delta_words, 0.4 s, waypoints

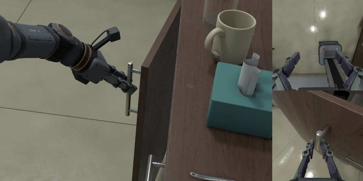R 17 689 842, 69 67 27, 36 0 -93, 21. L -717 523 817, 0 100 0, 99 0 -13, 106. Camera 1366, 4 64 76, 100 -6 0

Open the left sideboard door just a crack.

R left 7 up 6 near 4 tipaway 0 open 9 L right 0 tipaway 0
